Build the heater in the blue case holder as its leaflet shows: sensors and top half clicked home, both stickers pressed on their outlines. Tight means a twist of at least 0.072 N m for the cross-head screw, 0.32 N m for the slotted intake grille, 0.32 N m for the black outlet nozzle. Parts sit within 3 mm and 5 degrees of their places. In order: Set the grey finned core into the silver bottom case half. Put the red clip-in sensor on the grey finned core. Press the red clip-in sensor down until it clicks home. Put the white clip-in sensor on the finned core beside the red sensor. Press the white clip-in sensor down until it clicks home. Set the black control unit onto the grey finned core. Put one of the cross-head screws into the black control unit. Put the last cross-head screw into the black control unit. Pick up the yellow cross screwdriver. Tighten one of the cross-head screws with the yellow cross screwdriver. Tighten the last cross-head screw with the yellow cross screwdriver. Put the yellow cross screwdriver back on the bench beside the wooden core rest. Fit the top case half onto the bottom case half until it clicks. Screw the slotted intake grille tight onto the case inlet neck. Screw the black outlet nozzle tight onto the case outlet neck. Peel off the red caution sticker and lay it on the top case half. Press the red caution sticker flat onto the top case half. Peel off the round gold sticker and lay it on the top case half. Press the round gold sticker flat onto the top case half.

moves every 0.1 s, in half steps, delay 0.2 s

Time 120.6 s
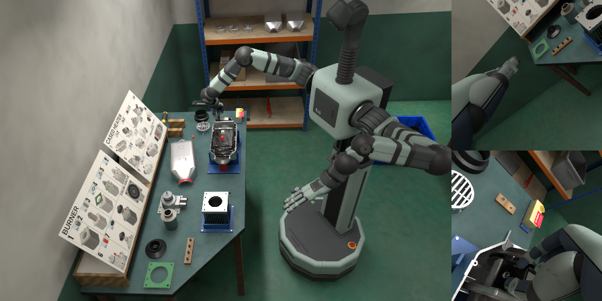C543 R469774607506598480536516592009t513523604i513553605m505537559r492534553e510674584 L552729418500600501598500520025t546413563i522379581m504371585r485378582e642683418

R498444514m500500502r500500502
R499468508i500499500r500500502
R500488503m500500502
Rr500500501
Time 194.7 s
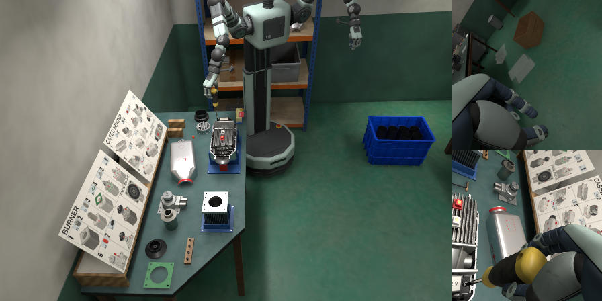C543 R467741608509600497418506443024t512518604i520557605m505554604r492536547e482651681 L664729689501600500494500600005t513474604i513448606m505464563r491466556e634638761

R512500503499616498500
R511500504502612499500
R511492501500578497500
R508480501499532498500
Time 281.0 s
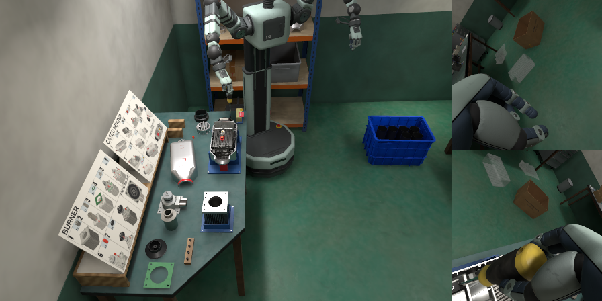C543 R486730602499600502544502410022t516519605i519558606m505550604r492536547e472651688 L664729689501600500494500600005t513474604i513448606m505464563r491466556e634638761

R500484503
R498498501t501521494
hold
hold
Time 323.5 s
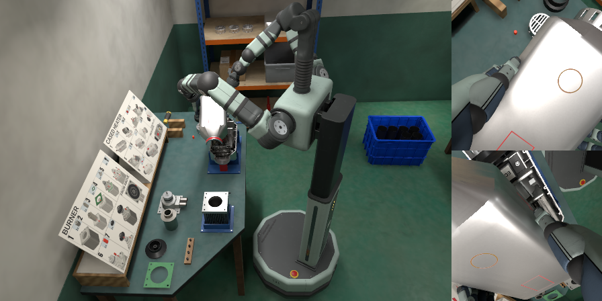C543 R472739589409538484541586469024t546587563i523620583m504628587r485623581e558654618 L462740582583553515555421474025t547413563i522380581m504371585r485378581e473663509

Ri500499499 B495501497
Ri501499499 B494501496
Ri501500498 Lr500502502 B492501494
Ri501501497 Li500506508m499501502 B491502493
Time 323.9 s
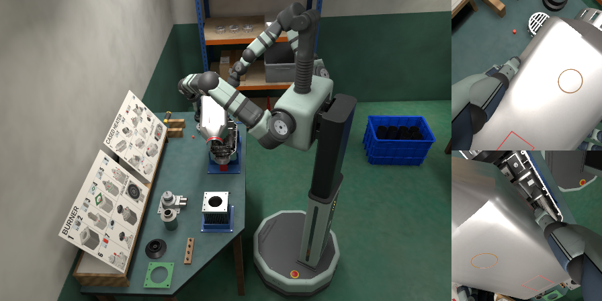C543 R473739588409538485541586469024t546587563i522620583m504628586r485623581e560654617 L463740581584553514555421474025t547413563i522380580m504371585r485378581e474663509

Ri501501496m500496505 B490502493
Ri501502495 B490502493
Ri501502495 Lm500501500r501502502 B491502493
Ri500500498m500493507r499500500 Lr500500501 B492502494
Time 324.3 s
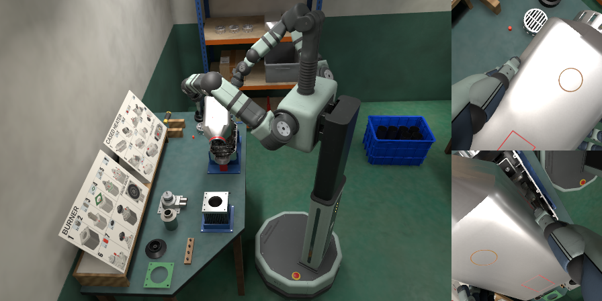C543 R478739588408538487540586468026t546587563i523622579m504630584r485623581e565654614 L468740581584553512554421472025t547413563i523380582m503371586r485379582e477663508

Ri499499503r500499501 Li499505505m501499499r500501501 B493501495
Ri499498505 Lm501499498r500499499 B494501496
Rr500499501 Lm501499497 B495501497
Ri500499501m501492508r500499501 Li499504504m500500499 B497501498
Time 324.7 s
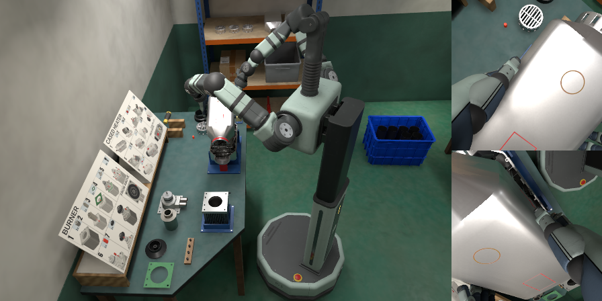C543 R481739587408538488540586467026t546587562i523623578m503630584r485623581e569654612 L471740580584553511554421472024t547413563i523381583m503372587r485380584e479663507

Ri500498502r500499500 Li499504503m500499498
Ri500498503r500499500 Li499503503
Li499503502m500498497
Ri499497503m501492508r500499499 Li499503502m500498496
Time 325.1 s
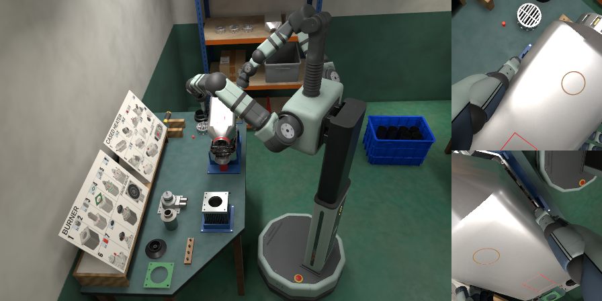C543 R483739586408538488540586467025t546587562i523622580m503629585r485622582e570654612 L472740580584553511554421471023t547413563i523381584m504373588r485379582e480663507

Ri499497503r500499499 Li499503501
Rm501492508r500499499 Lm500497496
Ri500498502m501492508r500500497 Li499503501m500498496
Rm501492508r500501496 Li499505503m499499497
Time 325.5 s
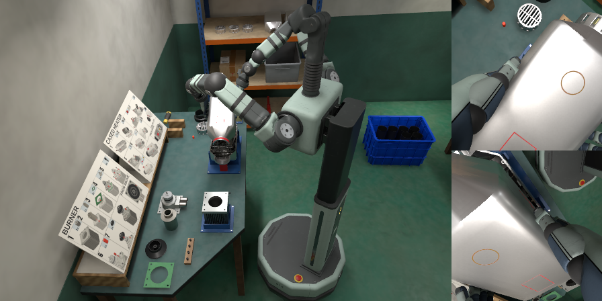C543 R483739586408538488540586467024t546587562i522621581m503628586r485621583e570654612 L472740580584553511554421471025t547413563i522380582m504371586r485378582e480663507

Rr500502495 Li499504503m500499497
Rr500501499 Lm500500497
R503498498500500500500m500493508r500501500 L503498498500500500500m500499496
R503498498 Lm500499497
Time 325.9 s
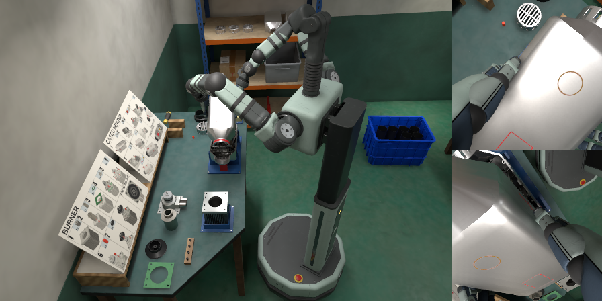C543 R482739586408538489540586467024t546587562i522620581m504628586r485622579e570654612 L472740580584553510554421471026t547413563i522380580m503370585r485378581e480663507

Rm500495506r500499502 Li500504505m500501502
Ri500501499m500496503
hold
Ri500501499m500496503 Li500504504
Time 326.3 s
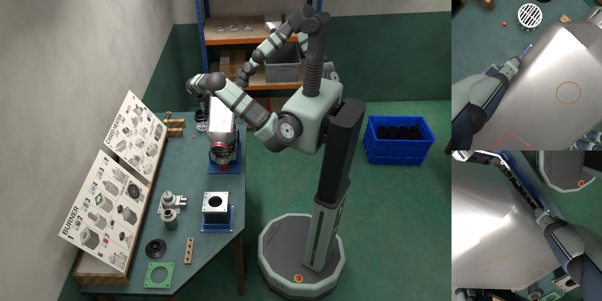C543 R483739586409539488541585467023t546587562i522619582m504627589r485622580e570654612 L472740580584554511554421471025t547413563i522381581m503370583r485377581e480663507

Rm500497502 Li500504505r500502502
Rm500498501 Lm500501502
R496498498m500498500 L509498498i500504505
R492498496 L511498501i500504505m500500501
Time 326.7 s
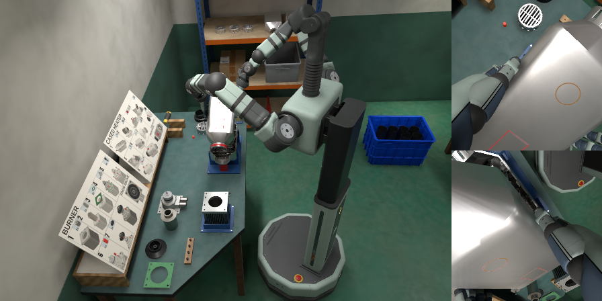C543 R483739586409539488541585467023t546587562i522620581m504626590r485622581e570654612 L472740580584554511554421472025t547413563i522381582m503371585r485378581e480663507

R491498495m500497501 L514498502
R491496495m500496503 L514498502i501503504m500501501
R491496495m500496503 L514498502i501503504m501503503r500503503
R491496495 L514496502m501502502r500503504
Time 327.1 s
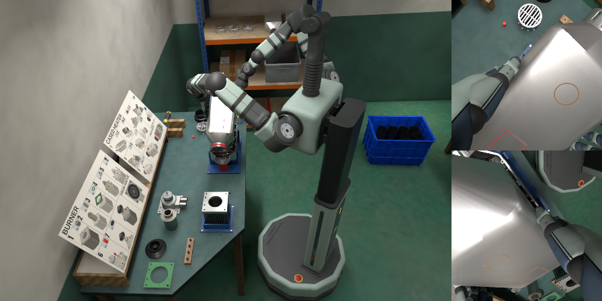C543 R482740586409540488541585467024t547588561i522621581m504627586r485622581e569654611 L473740580583554511555421472026t547413563i522379581m503370585r485377580e480663507

Rt499499503i500499501 Li501505505m501502501r500503504
Rm499497503 Li502506507
Rm499497504 Li502506506m501502503r501505506
Ri500499502m499498503 Li502505505m501502502
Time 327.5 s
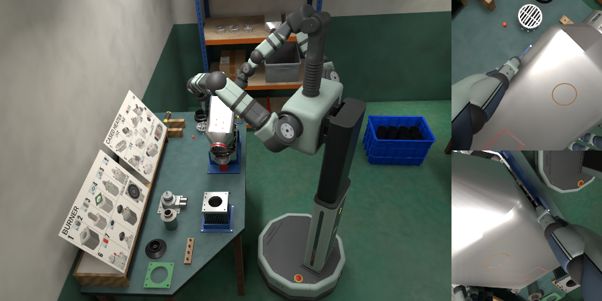C543 R482740586409540489542585467023t548588561i523621581m504627586r485622581e568654611 L473740581583554511555421472027t547413563i521378580m503370583r484376579e480663508

Rm499497504 Li502507507m501502503r501505506
Rt499498504 Li503504504m501502503r501505506
R492496496i499497503 L516500500499504496500i503504503m501502503
R490500500494498505500i499496504m499496505 L517504505496502495500i503503503m500502502
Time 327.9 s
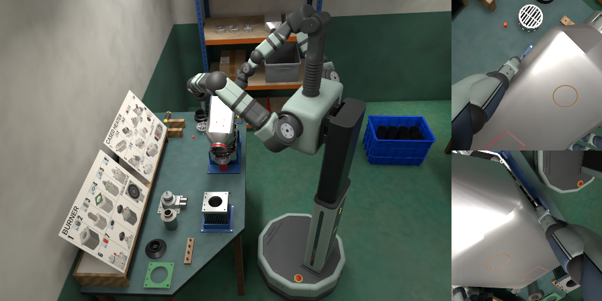C543 R482740586409540489542585467024t547588560i523621581m504628586r485622581e568654611 L473740581583555512555421473025t547413563i521380582m504371585r484377581e481663508

R488504504489498506500t498498505i499497502 L519508508492502496500i503503502m500503503r501505506
R488508507488498507500i500499501 L519508511489502496500i503504502m500502502
R488510507487496506500m498498502 L519510511488502494500m500502502r502506506
R489510506487496506500t499497505i500499502 L519512511488500494500i503506504r502508508
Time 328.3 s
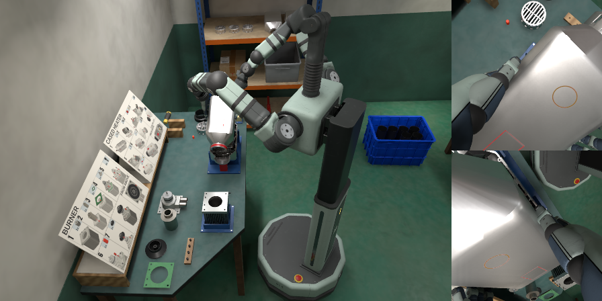C543 R482742586410540486542583463023t548588561i522620581m504628587r485622581e568657614 L473741582583555510556420478026t547413563i522379581m504370585r484376580e482664511

R488512504487498506500i500499501m498499502 L517514509488500494500i503504502r503507507
R490518503487498506500t498497506i499499501 L516518508491500495500i503502501m501504504
R488522504485496507500t497498506 L517522509491502495500i502504505r503508508
R488524504485496507500t496498506m499499502 L516524510488500494500r503507508
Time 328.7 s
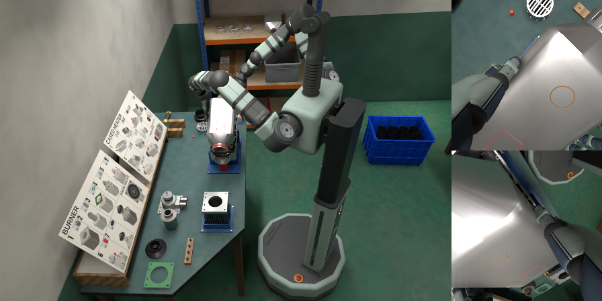C543 R481745588410539480544579456025t549587561i523621581m503629586r485622581e568662618 L473745584583556507556418487026t547413563i524379578m503369583r484376579e483667517

R490522503487496506500t494499506m499498502 L517524512488500494500i501506507m501504505r504509510
R490518500489498506500m499499501 L517520509492502493500i501506507
R489510499492498506500t496498505 L517512505495502494500i501506507m502505506r504510511
L518504501i501506508r504509510
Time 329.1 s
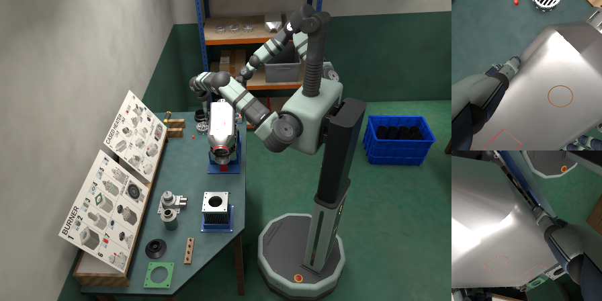C543 R481751590411538475545574451024t548587562i522620582m502627588r485622581e567668622 L473750586583556503556417496027t547413563i523378579m503369583r484376578e484672522

R487496493t497498505i501500500m501500499 L518500501m502506507r504509510
Rt496497506m501500499 Li500506507m501506507r503510511
Li500507507m501507508r503511511
R488494494m500500499 Lr503512512
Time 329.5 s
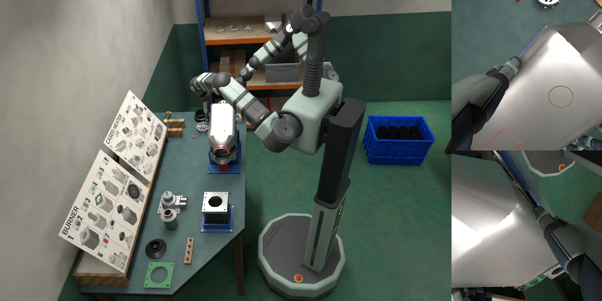C543 R481752590411538473546573450024t548587562i523621581m503628587r485622581e567669623 L473751586583556503556417497027t547413563i523378580m504370584r485376579e485673523

Rt497497506m500500498 Li500507507m501507507
Rt498497506i499500500m500500498 Lm502507507
Rm500500498 Lr503511511
Rm500500497
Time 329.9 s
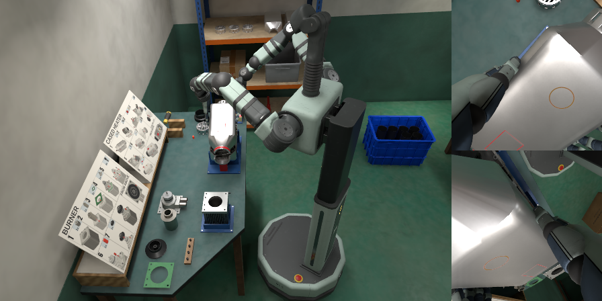C543 R481752590411538473546573450025t548587562i523621581m504628587r485622581e567669623 L473751586583556503556417498025t547413563i523380581m503371585r485378581e485673523

Rt495498506m499501496 Lr504511511
Rm499502495 Li500506507
Rm499500498
Rm500501500 Lr504511510
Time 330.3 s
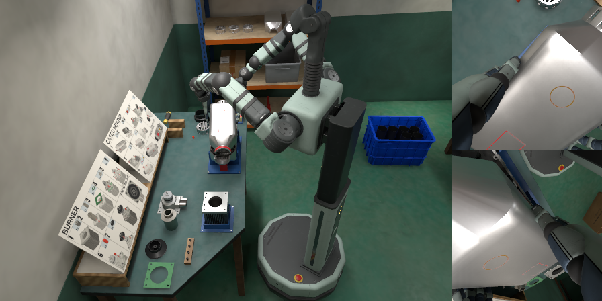C543 R481752590411538474546573450027t550586562i523621580m504630583r485622581e567669622 L473751586583556503556417498025t547413563i522380581m503371586r485378582e485673523

R488496492496502508500t493498507i499499502m500501500 L520500499502506493500i501506506
R488498492m500501501 L518502501501506492500
R488498492495504507500t492499507m500498504 L518504501498508491500
R488498492494504505500t491499507i500497503 L518504501498508491500
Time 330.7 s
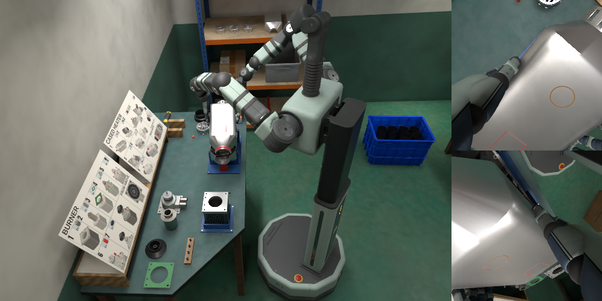C543 R481752590411537474545573449028t550586562i522622580m504631582r485622581e567670623 L473751586583556502556417498025t547413563i522380582m503372586r485379582e485673524

R488500492494504505500t489500506i500496504 L518506501498508491500
R488502492493504508500t491500505i500497502m500499501 L520508502498508491500
R488506492t491499506i500499501 L518510501m502505506r504510509
R487508493t492498507 L517512499501506492500
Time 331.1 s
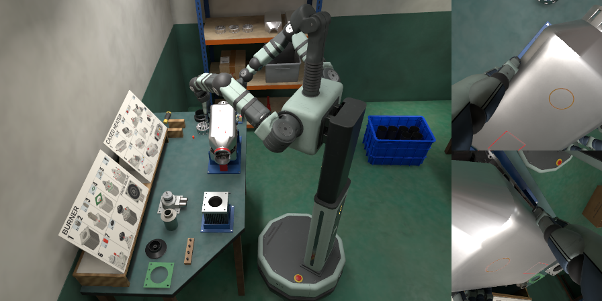C543 R482754590411538476545571445025t547587563i522620581m504630585r485622581e567671624 L473752586583555498555417499025t547413563i522380582m504372586r485379582e485676526

R487512493i500498502 L519516498i502506505
R487514493 L519520498m502506506
R487512493t493498506m500499501 L517518499
R486508496498502507500i500498503 L518512501i502507507r503510509
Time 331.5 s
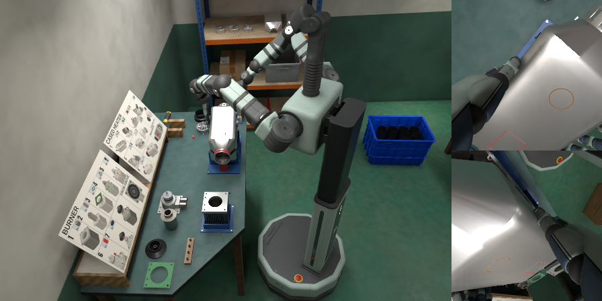C543 R482757590411538476544570445025t546587563i522621581m504630585r485622581e566673624 L473756585584555496555416498025t547413563i522380581m504371586r486379582e485678527

R486502496i500499502 L518506501m502504504
Rt494498506i500498502m500498502
Li503506506m502504504r502510509
hold
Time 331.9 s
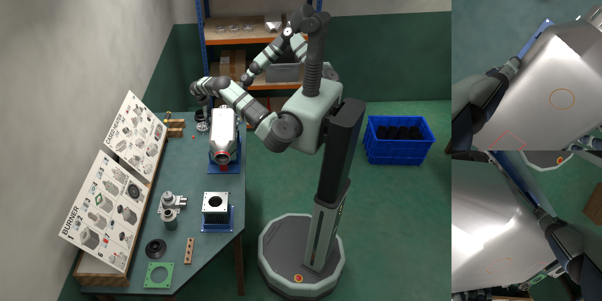C543 R482759590411538476545570444025t546587563i522621581m503629585r485622581e565675625 L473757585584555496555416498025t547413563i522380582m504372586r486379582e485679527

Ri501498503
hold
Rt494498505
Ri500498502
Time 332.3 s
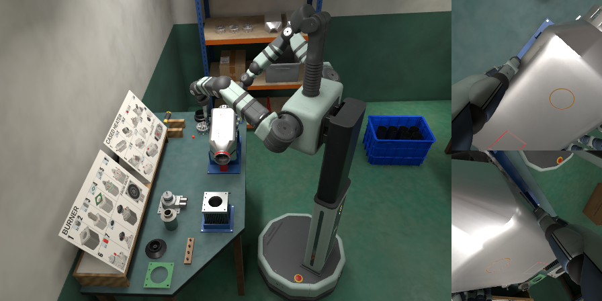C543 R482759590411538476545570444025t546587563i523621581m504629585r485622581e565675625 L473757585584555496555416498025t547413563i522380582m504372586r486379582e485679527

Rm500498502 L520500499i502506506m502504504
R488496494t493499505 L520504499r501509509
R488500494m500498503 L517506499i502505506
R486502496m500497503 L517508499m501504504
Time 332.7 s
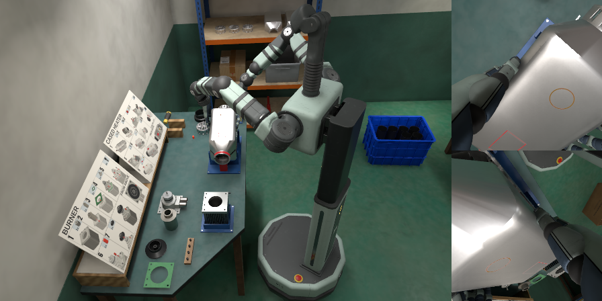C543 R482759590411538476545570444025t546587563i523621581m504629585r485622581e565675625 L473758585584555496555416498025t547413563i522380582m504372586r486379582e485679527

R486504496t494499505m501498503 L517510499r501509509
R486506496 L518510501i503504505
R489508496t495499505 L518510501i503506506
R489506496 L517512499m501504504
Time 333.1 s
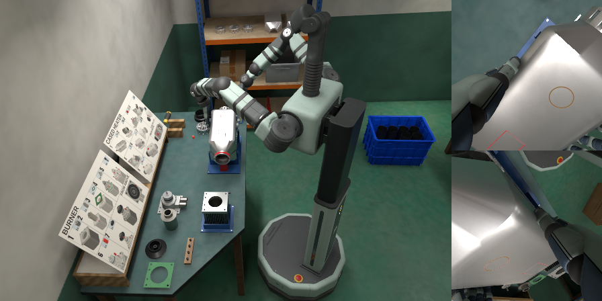C543 R482761590411538476545570444025t546587563i522621581m504629586r485622581e564676625 L473760585584555496555416498025t547413563i523379581m504371586r486378582e485681527

R488506494i501498502m501497503 L517512499i502507507
R486504496t495499504 L520510499i502505505
R486502496 L520508499m501504504
Rt497498505m501498501 Lm501504505r501509509
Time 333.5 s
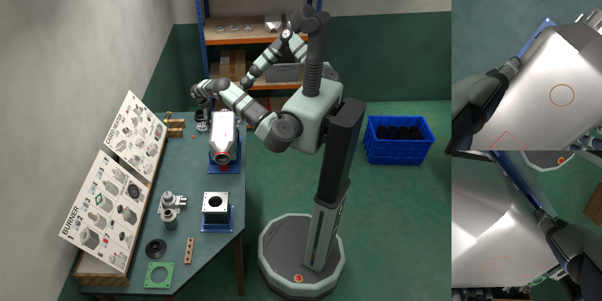C543 R482764590411537476545570444024t544588563i522620581m504629586r485622581e564678625 L473762586583555496555416498025t547413563i523380582m504372586r485378582e484682528

Rt498497505 Li501505505
Rt498498504 Li500505505m501504504
Rt499498504m500499502 L517500499
Rt499497504m500500501
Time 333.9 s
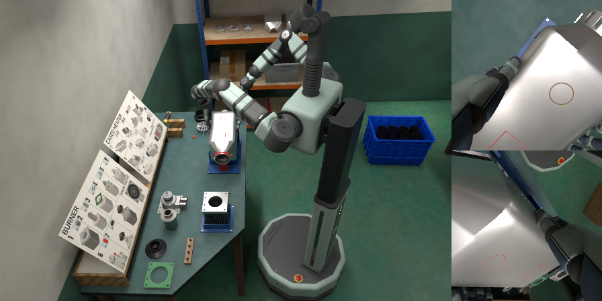C543 R482764590411537476544570444024t544588563i523620581m504629585r485622581e563678625 L473763586583555496555416498025t547413563i524379581m504371586r485378582e484682528

Rt500497504m500499502
Rm500498503 Lm501504505
R489496496t500497505 L520502499501502494500i500505506
R489498496502502509500m499498502 L518504501
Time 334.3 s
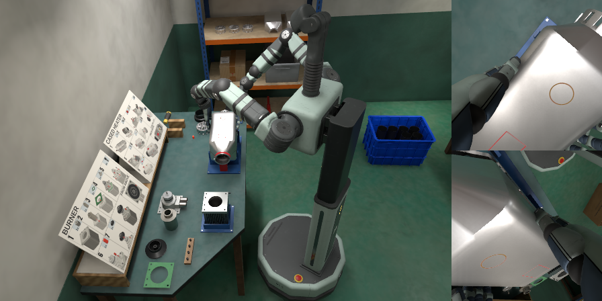C543 R481764590410537476544570444025t545587563i523621581m504630585r485622581e563678625 L473763586584555496555416498025t547413563i523379581m504371586r485378582e484683528

R489500496500502510500m499497503 L518504501m501504504r502509508
R488500497500502510500m499498502 L520506499502504496500i500504505
R488500497500502510500t499497504i499497503m499497503 L520506499i500505505
R488498497500502510500 L518506501502502496500i500506506m502504504
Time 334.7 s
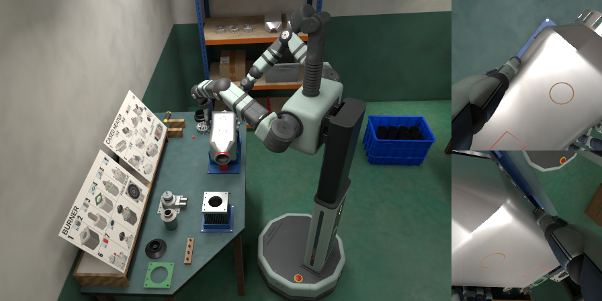C543 R482765590410536476543571444025t546587563i524621581m504630585r485622581e563679626 L473764586583556496556417498026t547413563i523379581m503371586r484379582e485683529

R488498497500502510500i498497504 L518506501502502496500r503509509
R488498497500502510500 L520506499i500505505
Rt498498504 Li500506505
Li500506506
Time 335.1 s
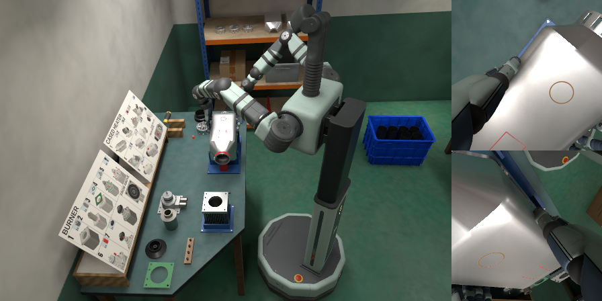C543 R482766590409535476542571444026t547587563i522621581m503629585r485622581e563680626 L473765586582558496558418498025t547413563i523379581m503371586r485379582e485683529

R486494496 Lr503509509
Rm500497504 Li500507507
hold
Ri500497503 Lm503503504
Rt498499504m501496504
Ri500497504 Lr504509509
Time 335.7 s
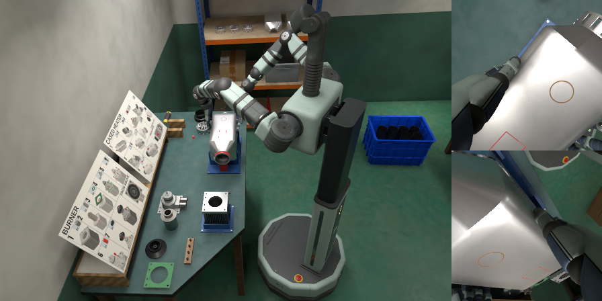C543 R482767590409535476542571444026t547587563i522621581m503629585r485622581e563680626 L473765587582558496558418498025t547413563i523380581m503371586r485379582e486683529

R485494497m501497503 L517502499i499507507
L519502498502504493500m501504504
R486494496500504510500 L519504498
R486494496t498498504i500494506m501496504 Li499507508
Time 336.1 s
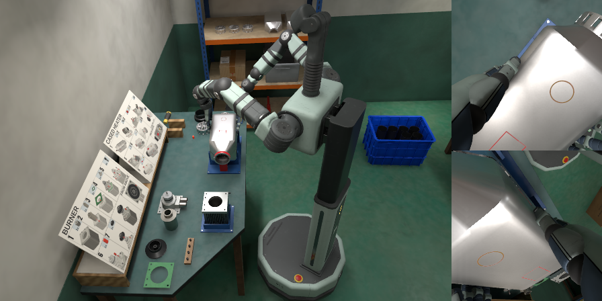C543 R482767590409535476542571444025t547587563i522621581m503629585r485622581e563680626 L473765587581558496558418498025t547413563i523380581m505371586r485378582e486683529

R483494495501504507500t499498504 Lm501503503
R483494495t498498504i500495505 Li499507507
Ri500497503 L519502498501504492500i499507507
L519502498
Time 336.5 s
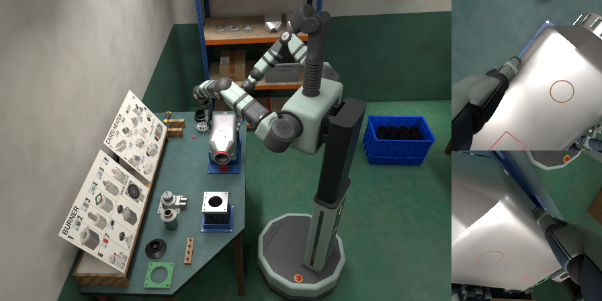C543 R482767590409535477542571443025t547587563i523621581m504629585r485622581e563681626 L473765587581558495558419497025t547413563i523379581m504371586r485378582e486683529

Lm500503503
Rm501496505
hold
Ri499496504
L519502498
hold
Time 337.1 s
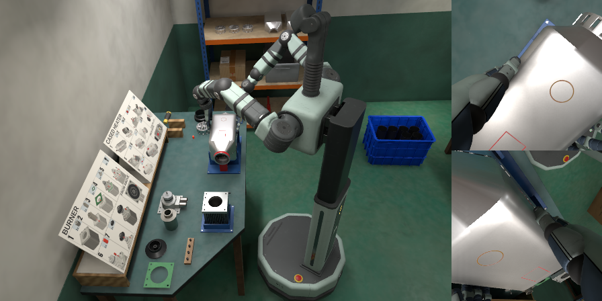C543 R482767590409535477542571443025t547587562i522621581m504629585r485622581e563681626 L473765587581558495558419497025t547413563i522379581m504371586r485378582e486683530

hold
Ri500495505
Rt497498505 Li499508507
hold
Ri499495505 Lm500503504
Ri499495506
Li499507507
R485494497500500510500 L519502498501500492500m500502503
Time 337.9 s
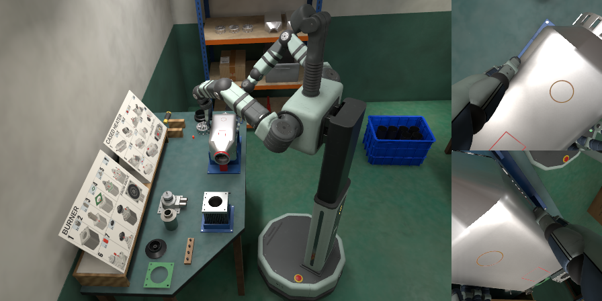C543 R482767590409535477542571443025t547587563i522620581m504629586r485622581e563681626 L473765587581558495558419497025t547413563i522380581m504371586r485378582e486683530

Ri500496505 Lm500503503
Rt496498504m500496504 L519504498i500507508m500504504
Ri500496504
Ri500494506m501496503 Li499508509m500503503
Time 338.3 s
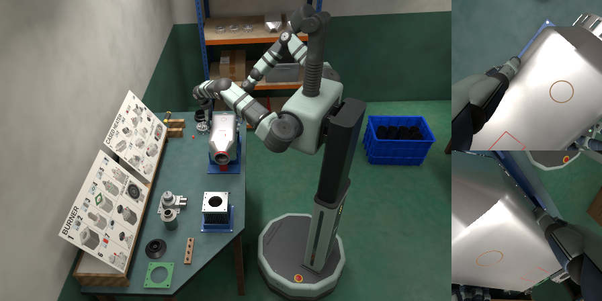C543 R482767590409534476542571444025t547587563i522621582m504629586r485622581e563681626 L473765587581558495558418497025t547413563i522380581m504371586r485378582e486683530

Ri500494505 Li499508508
Rt496499504i500496504 Li499507507
Rt495499504i500496504m501497503 Li499508508
Rm501498503
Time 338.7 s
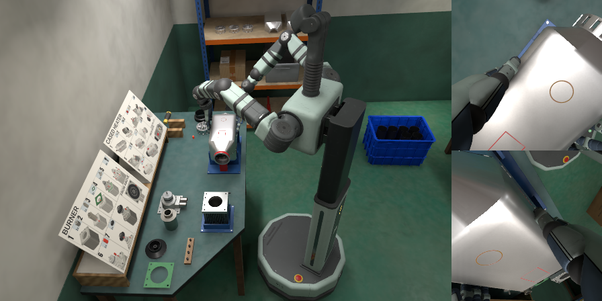C543 R482768590409534476542571444025t546587562i522620581m503628585r485622581e563681626 L473765587581558495558418497025t547413563i522379581m504371586r485378582e486683530

Rt494499504 L522502498i500508508
Rt495499504m501497504 L522502498499500493500
R485492497501500507500m501496504
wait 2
Rm502496505
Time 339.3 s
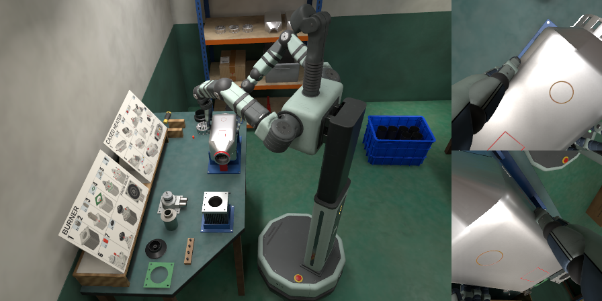C543 R482768590410535475543571444025t546587562i522620581m503628586r485622581e563681626 L473766587581558496558419498025t547413563i523379581m504371586r485378582e486683530

Ri501496505m502497504 L520502497
hold
hold
Ri501497504 Li499508507
hold
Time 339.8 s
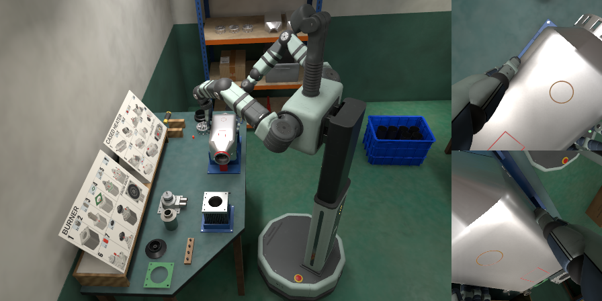C543 R482768590410535475543571444025t546587562i522621581m504629586r485622581e563681626 L473766587581558496558419498025t547413563i523379581m504371586r485378582e486683530

Ri501496504
R485492497 Li499508508
Li499509508r503510510
Ri501496503 Li499509509
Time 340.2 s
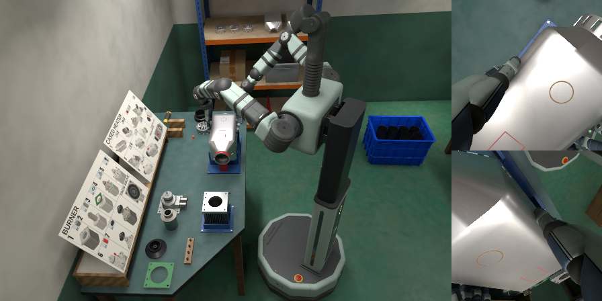C543 R482768590410535475543571444025t546587562i522621581m504629586r485622581e563681626 L473765587581558496558419498025t547413563i522380581m504371586r485378582e486683530

R485494497i501496504 L520504497
R485496497 L522506498
R485498497i501495505 L522508498
R485498497t495499504m501496503 Li500508508
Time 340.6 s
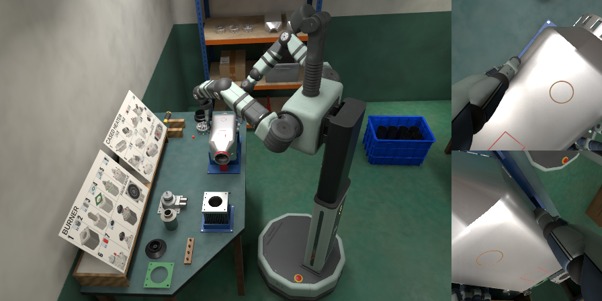C543 R482768590410535475543571444025t546587562i523621581m504629586r485622581e563681626 L473766587581558496558419498025t547413563i522380581m504371586r485378582e486683530

R485500497 L520508497
R485500497i501496504 L520510497
R485500497t497499503m502496504 L522510498
Rt497499503
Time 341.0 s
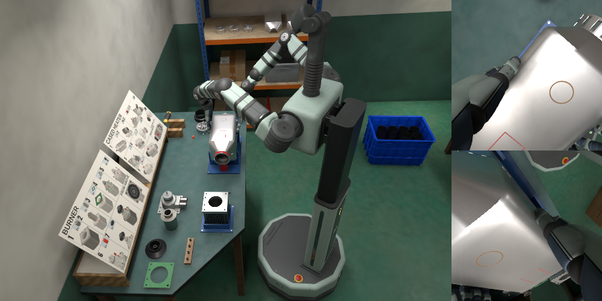C543 R482768590410535475543571444024t545587562i522620581m503628586r485622581e562681626 L473766587581559496559419498025t547413563i522380581m503371586r485378582e486684530

hold
Ri501496505m502497504 L520508497501502489500
Lm501502503r503510509
R485498497m502496505
Rm502497504 Lr503510509
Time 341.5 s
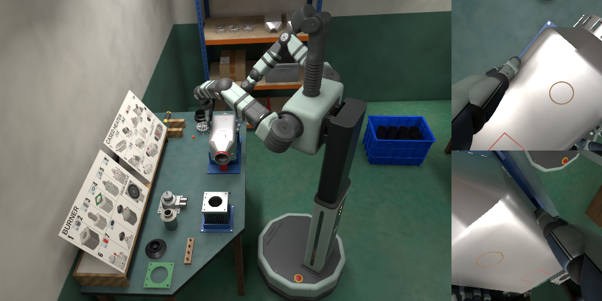C543 R482768590410535475543571444024t545587562i522620581m503628586r485622581e562682626 L473766587580559496559420498025t547413563i522380582m503372586r485378582e486684530

R483500495 L522510498i500507508m501504504
R483502495 L523512497m501505505r503510509
R485502497m502497503 L523512497m501504504
R485502497m501498503 L523512497i501506506m501501501
